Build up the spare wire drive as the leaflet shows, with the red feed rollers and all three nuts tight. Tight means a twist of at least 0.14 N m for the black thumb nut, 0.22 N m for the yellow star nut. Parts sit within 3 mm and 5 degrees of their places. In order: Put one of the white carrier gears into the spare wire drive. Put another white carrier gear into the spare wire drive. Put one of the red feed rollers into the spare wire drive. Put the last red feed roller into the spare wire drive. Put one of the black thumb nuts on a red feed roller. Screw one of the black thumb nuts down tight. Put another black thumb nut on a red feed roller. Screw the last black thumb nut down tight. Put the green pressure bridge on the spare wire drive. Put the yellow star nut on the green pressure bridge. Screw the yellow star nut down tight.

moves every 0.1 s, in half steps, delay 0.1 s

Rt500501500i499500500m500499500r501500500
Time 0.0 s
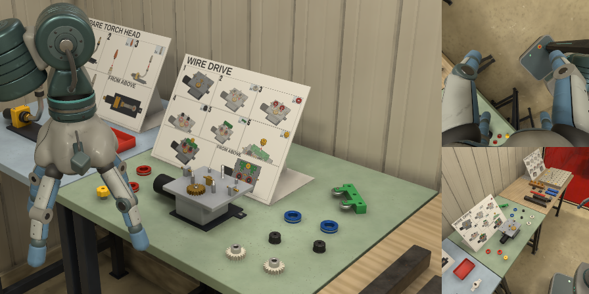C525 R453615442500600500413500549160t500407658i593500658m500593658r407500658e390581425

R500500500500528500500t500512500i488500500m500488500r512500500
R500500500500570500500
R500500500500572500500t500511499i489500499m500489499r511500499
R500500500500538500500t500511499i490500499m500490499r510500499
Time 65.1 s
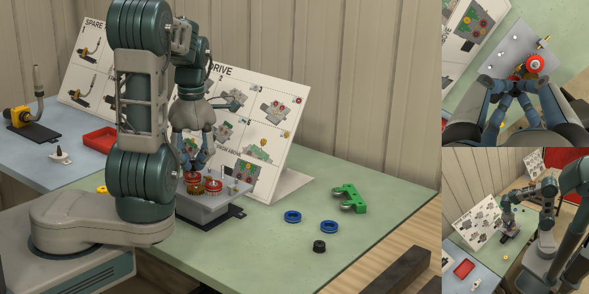C525 R482663587500600500431500427018t500481656i517500657m500518657r480500657e465568523

R500500500500500500500
hold
hold
R500504500
R497508501499500502500
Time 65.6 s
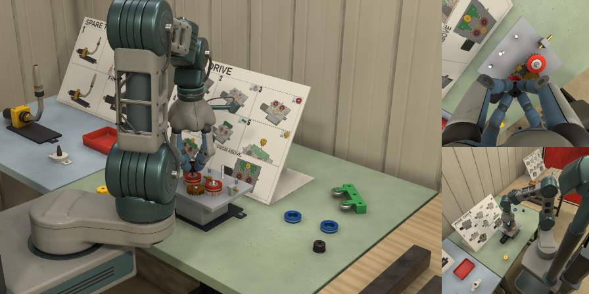C525 R482663587500600500432500427018t500481656i517500657m500518657r480500657e465568524

R497510501
R500510500t500512494m499478487
R501510498
R500510500
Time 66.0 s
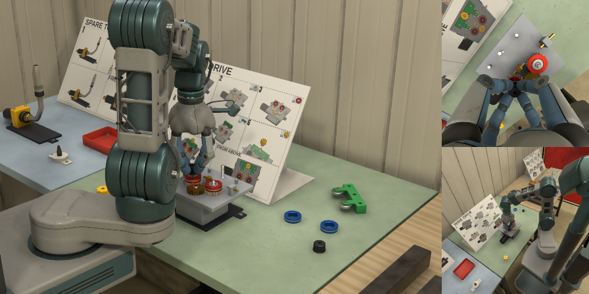C525 R482666587500600500432500427018t500481656i517500657m500518657r480500657e466568525

hold
hold
R500502500500516500500
R500502500500538500500
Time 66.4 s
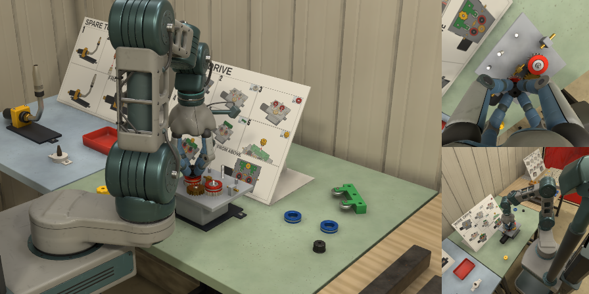C525 R482666587500600500431500428018t500481656i517500657m500518657r480500657e466568525

R498502499500570500500
R497502501500594500500
R497502501500608500500
R497502501498610499500
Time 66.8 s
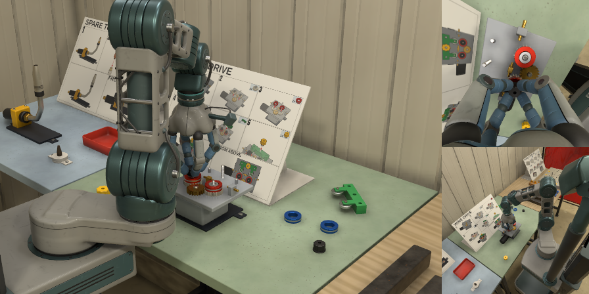C525 R482666587500600500401500484018t500481656i517500657m500518657r480500657e466568525

R499502502498610499500
R499502502500610500500
R499502502500612500500e503506499
R499502502500612500500
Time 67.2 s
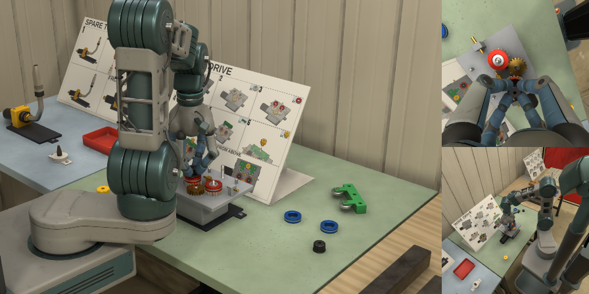C525 R482666587500600500414500552018t500481656i517500657m500518657r480500657e465568525

R499502502500612500500
R499502502499610502500
R501502503499610502500
R501502503500610500500
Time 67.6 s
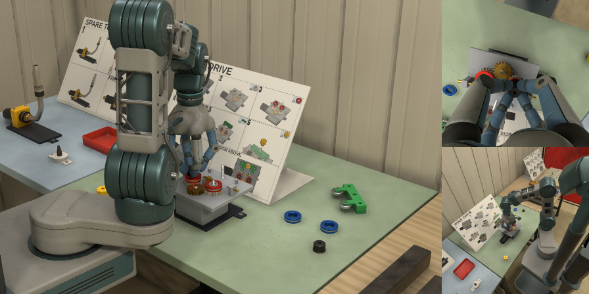C525 R482666587500600500479500598018t500481656i517500657m500518657r480500657e466568525

R501502503500610500500
R501502503500610500500
R501502503500610500500
R502502501500610500500
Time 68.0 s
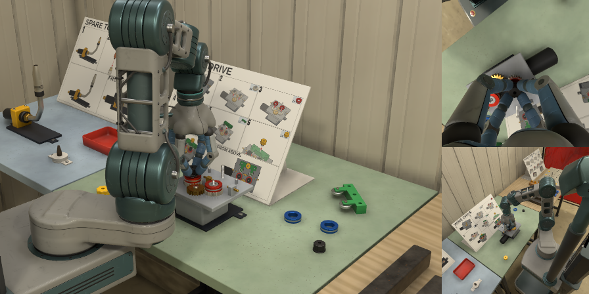C525 R482666588500600500564500577018t500481656i517500657m500518657r480500657e466568526

R502502501500610500500
R502502501500610500500
R502502501500610500500
R502504501500610500500
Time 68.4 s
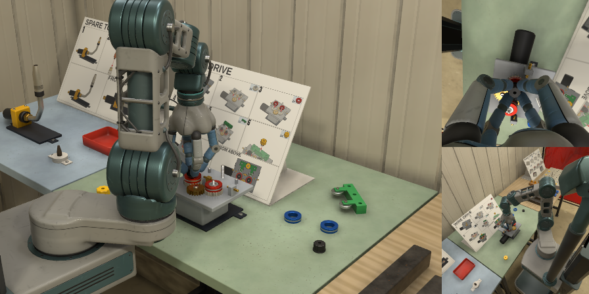C525 R482666588500600500598500518018t500481656i517500657m500518657r480500657e466568526

R502504501500610500500i478499487m499478487r522499487
R503502499500610500500e504504497
R501502498500610500500
R501502498501610498500i479499488m499478488
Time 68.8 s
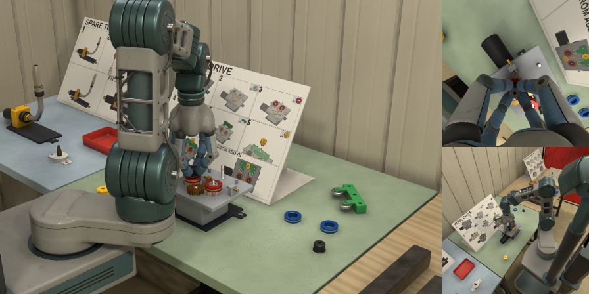C525 R482666588500600499581500442018t500481656i517500657m500518657r480500657e466568526

R500504500500610500500
R501502498500602500500
R500502500500566500500i478499488m499478488r522499488
Ri478499488m499478488r522499488
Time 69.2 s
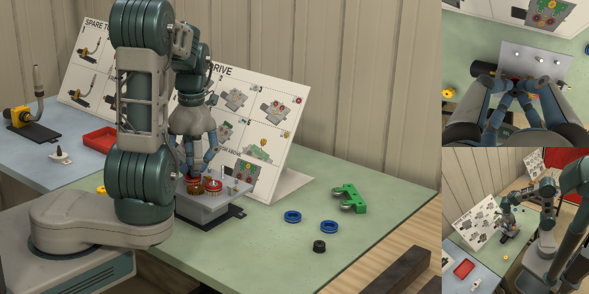C525 R482666587500600500520500402018t500481656i517500657m500518657r480500657e466568526

Ri478499487m499478487r522499487
Ri478499487m499478487r522499487
Ri478499487m499478487r522499487
Rt500506497i489499494m499488494r512499494
Rt500499500i500500501m500500501r500500501
R500502500500494500500t500498500i502500500m500502500r498500500
R500502500500484500500t500496500i504500500m500504500r496500500
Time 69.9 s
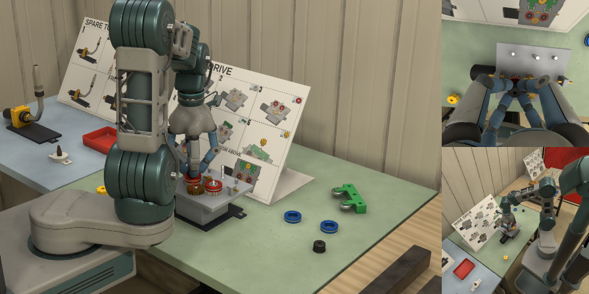C525 R482666587500600500516500401022t500479657i519500658m500520658r479500657e466568526

R500504500500466500500t500496500i504500499m500504499r496500499
R500502500500442500500
R500500500500420500500i505500500m500504500r498500500
R500498500500404500500t500499500
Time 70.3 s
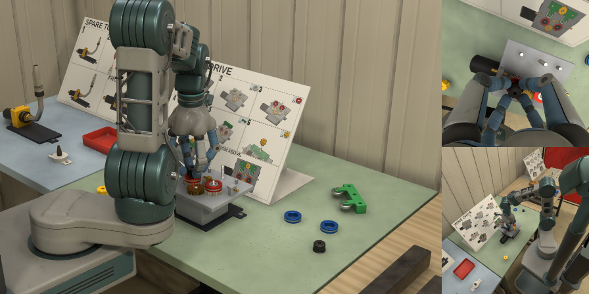C525 R482667587500600500546500411029t500476657i523500657m500524657r475500657e466568526

R500500500502398501500t500499501r499500501
R500500500500396500500t500499501
R500500500500396500500
R500500500500394500500t500499500
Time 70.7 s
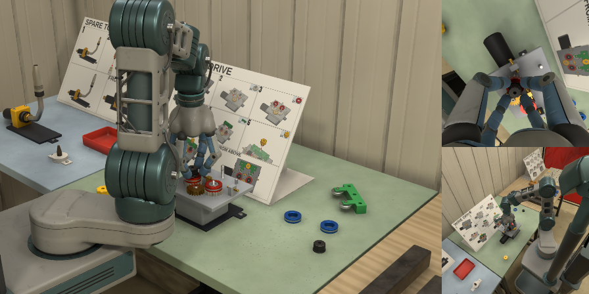C525 R482667588500600500594500466033t500474658i526500657m500526657r474500657e466568526

R500500500500394500500
R500500500500396500500
R500500500500396500500
R500500500500396500500
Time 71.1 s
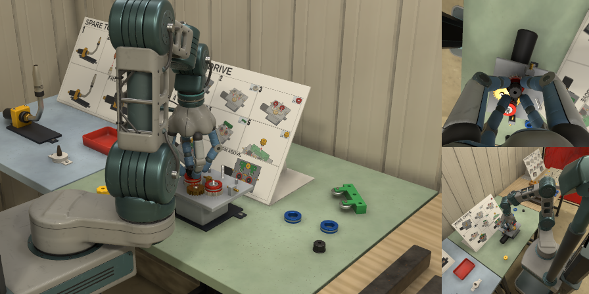C525 R482667587500600500591500541033t500474657i526500657m500526657r474500658e466568526

R500500500500396500500
R499500502500396500500
R499500502500396500500
R500500500500394500500
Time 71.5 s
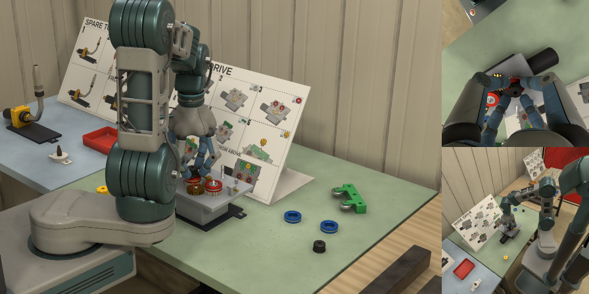C525 R482667588500600500528500596033t500474657i526500657m500526657r474500658e466568526

R500500500500394500500
R500500500500396500500
R500500500500396500500
R498500499500396500500
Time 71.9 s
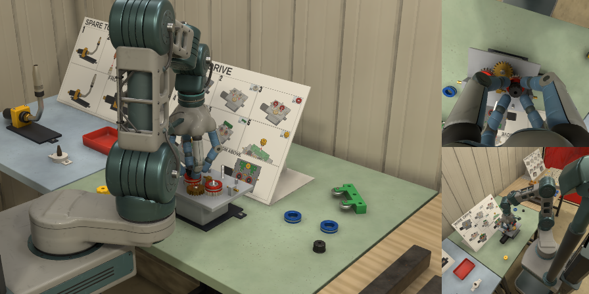C525 R482667588499600500462500592033t500474657i526500657m500526657r474500658e466568526

R498500499500396500500
R500500500501396498500
R500500500501396498500
R500500500500394500500
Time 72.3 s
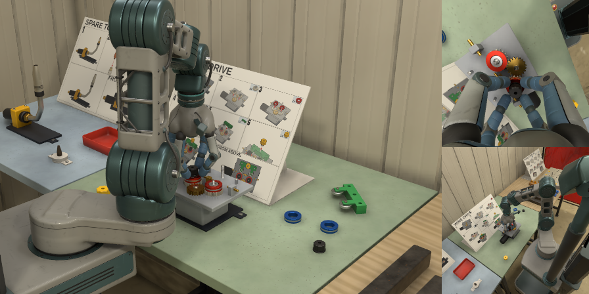C525 R482667588500600500408500540033t500474657i526500657m500526657r474500658e466568526

R500500500500394500500
R500500500500396500500
R500500500500420500500
R500500500500460500500
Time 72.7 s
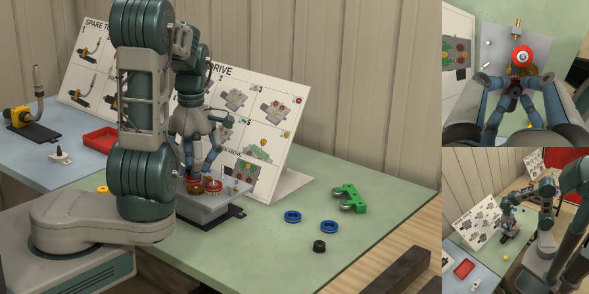C525 R482667587500600500408499462033t500474657i526500657m500526657r474500658e466568526

hold
hold
Rt500505500i495500500m500495500r505500500
hold
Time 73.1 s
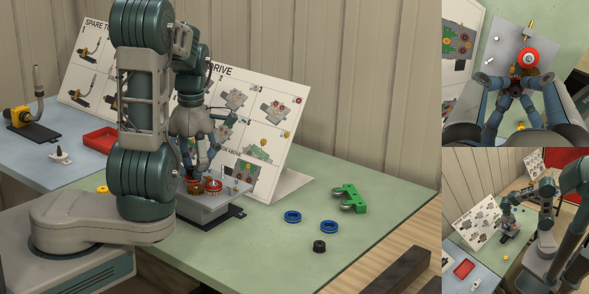C525 R482667588500600500410500457032t500475658i525500657m500525657r475500658e466568526

Rt500505500i495500500m500495500r505500500
R500500500500504500500t500505500i495500500m500495500r505500500
R500500500500518500500t500505500i495500500m500495500r505500500
R500500500500538500500t500502498i496500498m500496498r504500498
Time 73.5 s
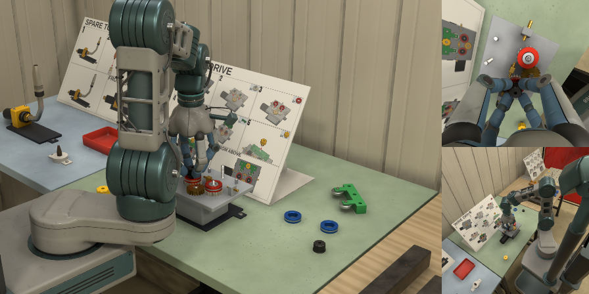C525 R482667588500600500408500460022t500480658i521500658m500521658r479500658e466568526

R500500500500568500500t500507496i488500494m500488494r512500494
R500500500500594500500t500513493i480500489m500480489r520500489
R500500500500608500500t500514493i478500488m500478488r522500488e502506496
R500498500500610500500
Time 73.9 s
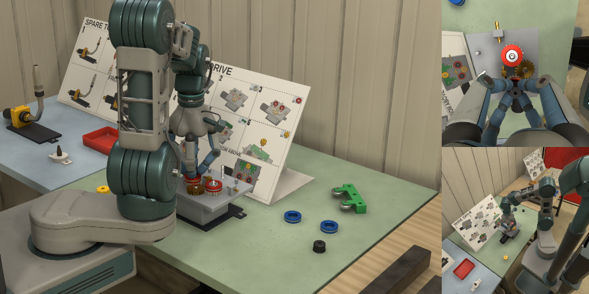C525 R482667587500600500401500513019t500481657i519500657m500519657r481500657e466568526

R500498500500610500500m500479488
R499498502500610500500r521500488
R500498500500612500500
R500498500500612500500
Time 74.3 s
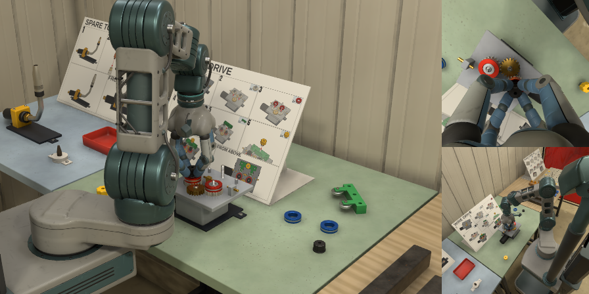C525 R482667587500600500450500587018t500481657i519500657m500519657r481500657e466568526

R500498500499610502500
R500498500500610500500
R500498500500610500500
R500498500500610500500
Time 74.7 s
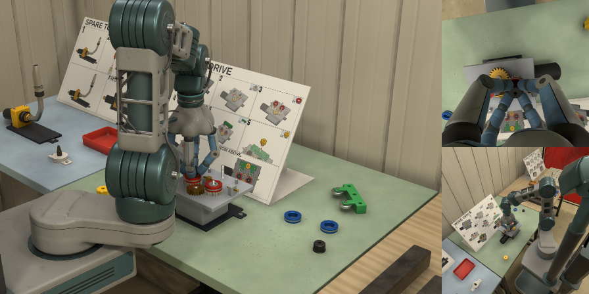C525 R482667587500600500528500596018t500481657i519500657m500519657r481500657e466568526

R500498500500610500500
R500498500500612500500
R500498500500612500500
R500498500500610500500
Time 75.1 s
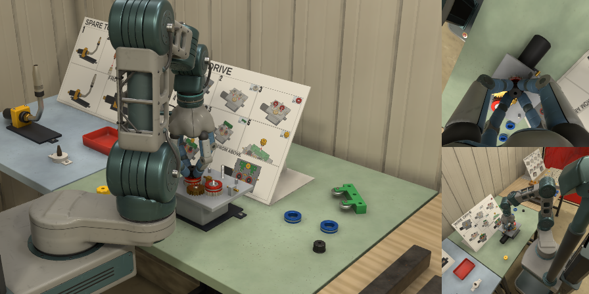C525 R482667587500600500589500545018t500481657i519500657m500519657r481500657e466568526

R500498500500610500500
R500498500500610500500
R500498500500610500500e504504497
R500498500500610500500
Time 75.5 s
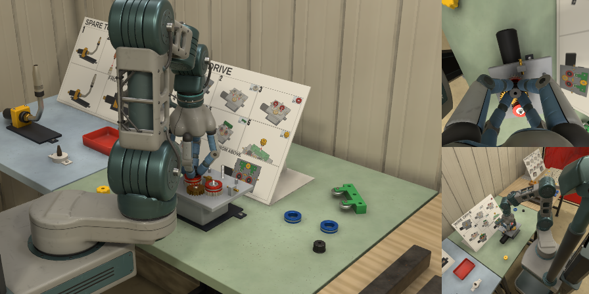C525 R482667588500600499594500467018t500481657i519500657m500519657r481500657e466568526

R500498500502610501500
R500500500500610500500
R500498500500610500500
R500498500500604500500
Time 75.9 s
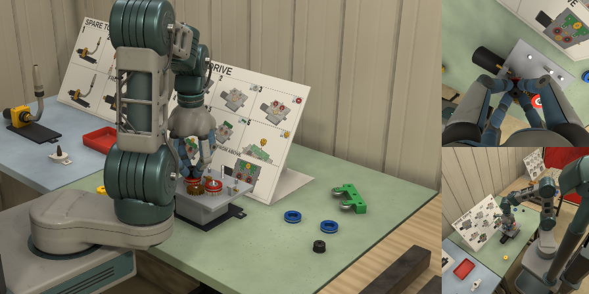C525 R482667588500600500542500409018t500481657i519500657m500519657r481500657e466568526

R500498500500566500500
R500498500500524500500
R500498500500504500500
hold
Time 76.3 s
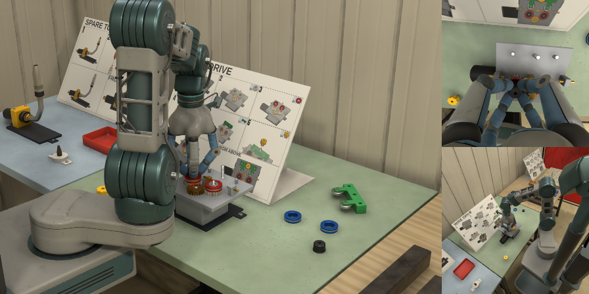C525 R482667588500600500513500401018t500481657i519500657m500519657r481500657e466568526

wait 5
R500496500t500506497i489500494m500489494r511500494
R500496500500496500500t500501500i499500500m500501500r501500500
R500498500500490500500t500498500i502500500m500502500r498500500
R500498500500478500500t500496500i504500500m500504500r496500500
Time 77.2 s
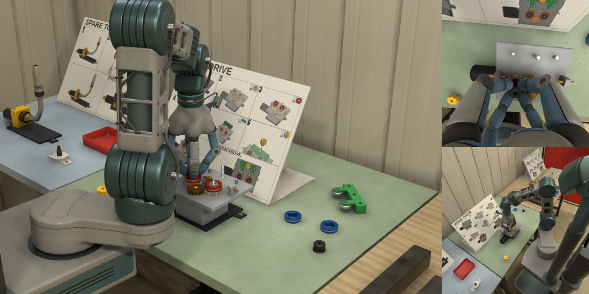C525 R482667588500600500515500401021t500480657i520500657m500521657r480500658e466568526

R500498500500454500500
R500500500500430500500
R500500500500408500500t500499500i502500500r498500500
R500500500500394500500t500499500m500501500
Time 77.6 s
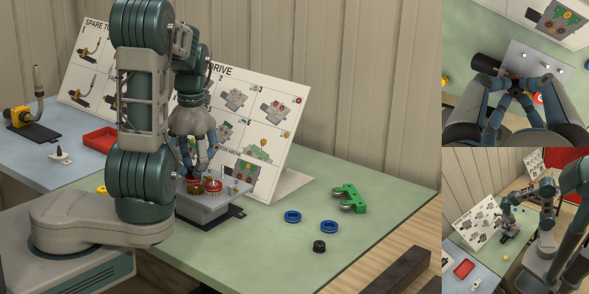C525 R482667588500600500552500415028t500477657i523500657m500524657r477500657e466568526

R498500499500388500500t500498500m500501500
R498500499500388500500i501500500r499500500
R500500500500388500500m500501500
R500500500500388500500
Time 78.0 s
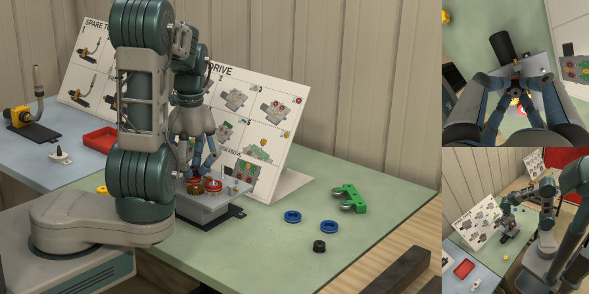C525 R482667588500600500599500489031t500475657i525500657m500525657r475500657e466568526

R500500500500388500500
R500500500500388500500
R502500501500388500500
R502500501500388500500t500500501
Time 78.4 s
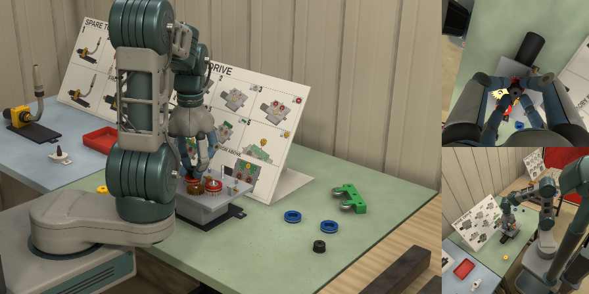C525 R482667588500600500582500558031t500475657i525500657m500525657r475500657e466568526

R500500500500386500500
R500500500500386500500
R500500500500388500500
R500500500500388500500
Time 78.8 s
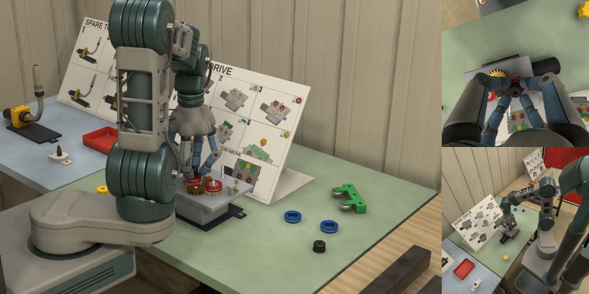C525 R482667588500600500512500599031t500475658i525500657m500525657r475500657e466568526

R498500499500388500500
R500500500500388500500
R500500500500388500500
R500500500500388500500
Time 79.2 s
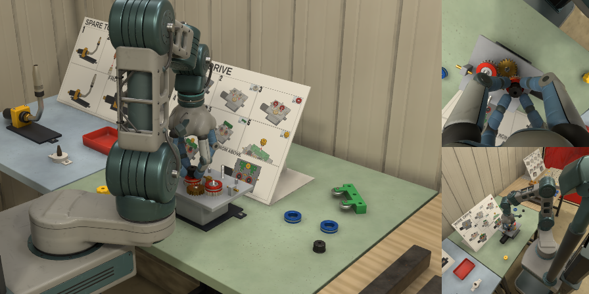C525 R482667588499600500436500577031t500475658i525500657m500525657r475500657e466568526

R500498500501388498500
R500498500501386498500
R500500500500386500500
R500502500500396500500
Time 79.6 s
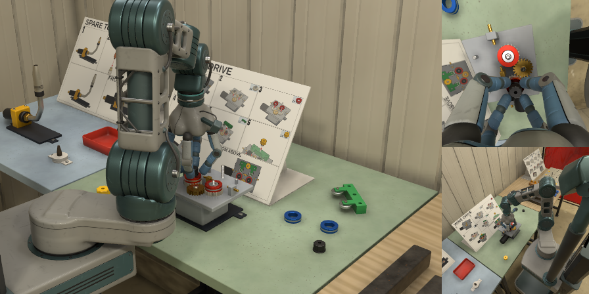C525 R482667588500600500400500504031t500475658i525500657m500525657r475500657e466568526

R500500500500434500500
hold
R500500500500496500500
hold
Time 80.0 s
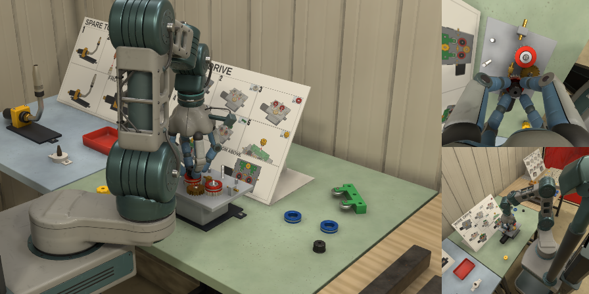C525 R482667588499600500406499465031t500475658i525500657m500525657r475500657e466568526

R500500500
hold
Rt500506500i495500500m500496500r505500500
hold
Rt500506499m500496500r505500500
R500500500500502500500t500501499i499500500m500495500r505500500
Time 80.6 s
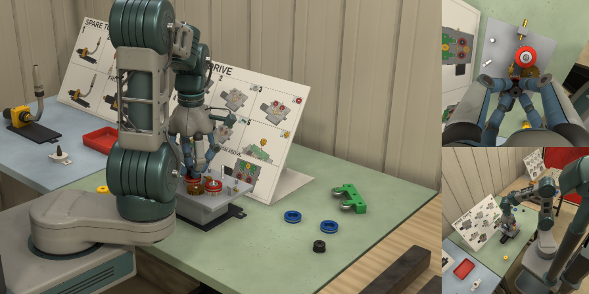C525 R482667588499600500406499465024t500479658i522500658m500522657r479500658e466568526

R500500500500506500500t500503499i498500499m500499499r502500499
R498500499500518500500t500508496i490500495m500491495r510500495
R500500500500536500500t500513494i482500491m500484491r517500491
R500500500500566500500i483500492m500485493r516500492
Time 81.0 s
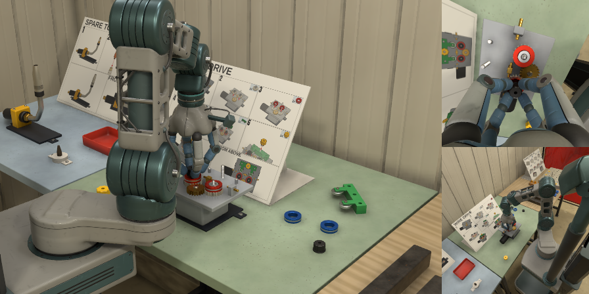C525 R482667588499600500403499474021t500480657i521500657m500520657r480500657e466568526

R500498500500594500500t500512494i482500491m500484492r517500491
R500498500500606500500t500514494i481500490m500482491r519500490e502504496
R500498500498608499500t500515492i479500488m500480489r521500488
R500498500500608500500t500515493
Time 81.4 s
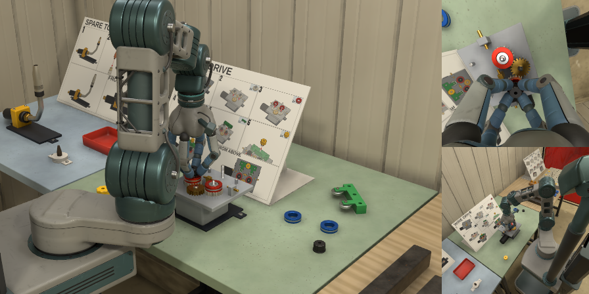C525 R482667588500600500408500540019t500481657i520500657m500520656r481500657e466568526

R499500502500608500500
R500498500500610500500
R499498502500610500500
R499498502500608500500
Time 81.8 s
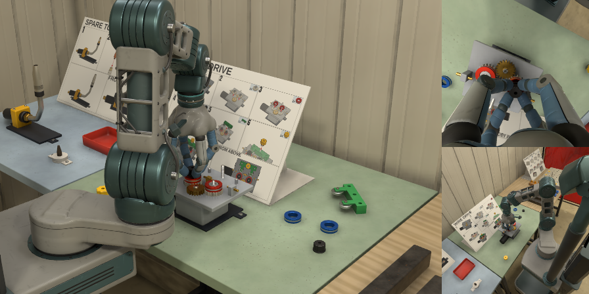C525 R482667587500600500465500594019t500481657i520500657m500519656r481500657e466568526

R500498500500608500500
R500498500500608500500
R499498502500608500500
R500498500500608500500
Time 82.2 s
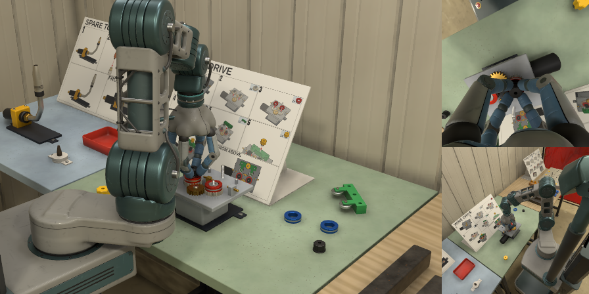C525 R482667587500600500542500591019t500481657i520500657m500519656r481500657e466568526

R500498500500608500500
R500498500500610500500
R502498501500610500500e502504496
R502498501500608500500
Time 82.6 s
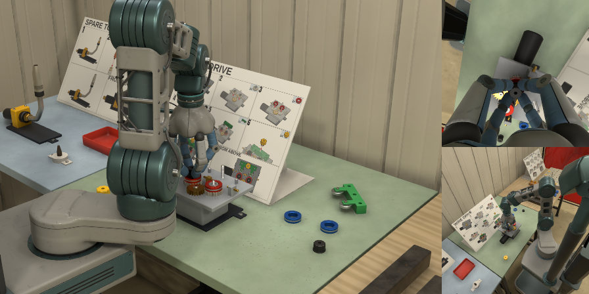C525 R482667587500600499594500533019t500481657i519500656m500519656r481500657e466568526

R500498500501608498500
R502500501500608500500
R500498500500608500500
R500498500500610500500
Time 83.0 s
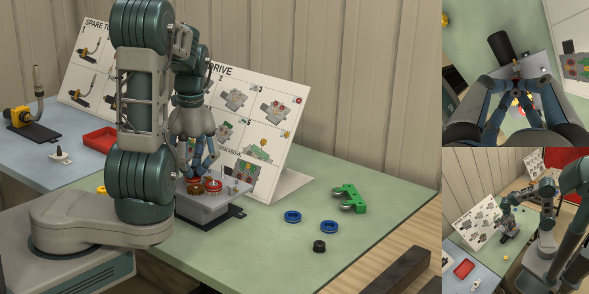C525 R482667587500600500585500448019t500481657i519500656m500519656r481500657e466568526

R500500500500610500500
R500500500500608500500
R500498500500600500500
R500498500498564499500
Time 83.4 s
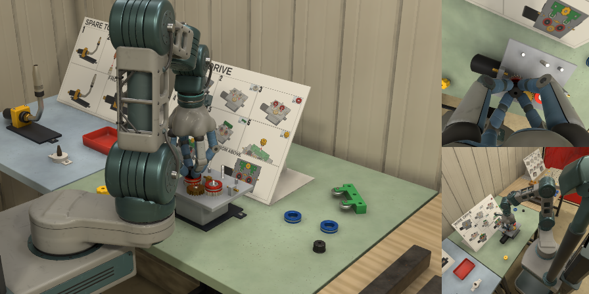C525 R482667588499600500532500405019t500481657i519500656m500519656r481500657e466568526

hold
R500498500500504500500
hold
hold
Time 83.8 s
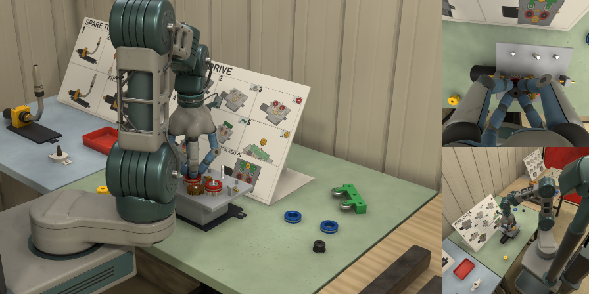C525 R482667588499600500513500401019t500481657i519500656m500519656r481500657e466568526

Rt500507497i489500495m500490496r511500495
R501498498500496500500t500501500i501500500m500501500r501500500
R501500498500490500500t500498500i502500500m500502500r498500500
R500500500500478500500t500496500i504500500m500504500r496500500
R500500500500454500500
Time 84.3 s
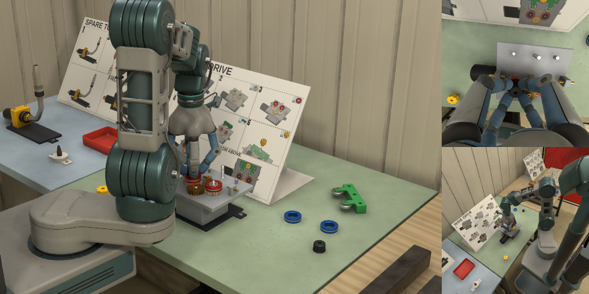C525 R482667588499600500517500401023t500480658i522500657m500521657r480500658e466568526

R500500500500430500500
R500500500500412500500t500498500m500501500r498500500
R500500500500400500500t500498500r498500500
R500500500500396500500i501500501m500501501
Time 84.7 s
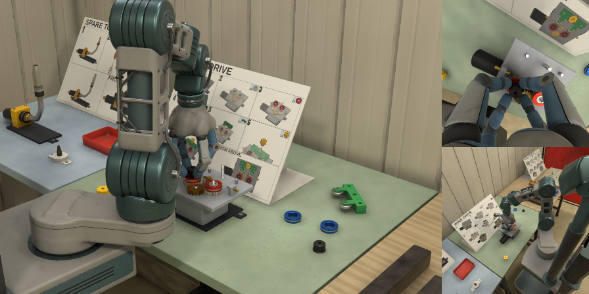C525 R482667588500600500559500419029t500476658i524500657m500524657r477500657e466568526

R500500500500394500500t500499500
R500500500500394500500r499500500
R500500500500396500500
R500500500500396500500
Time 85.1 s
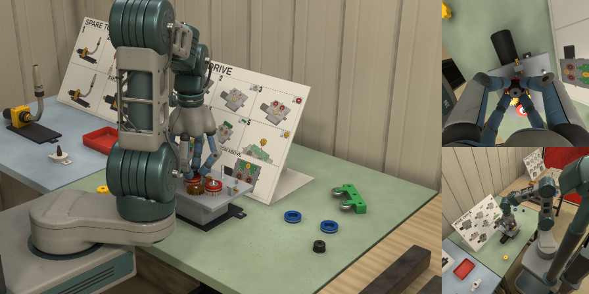C525 R482667588500600500600500493031t500475658i525500658m500525658r475500657e466568526

R500500500500394500500
R500500500500394500500
R500500500499396502500
R500500500499396502500
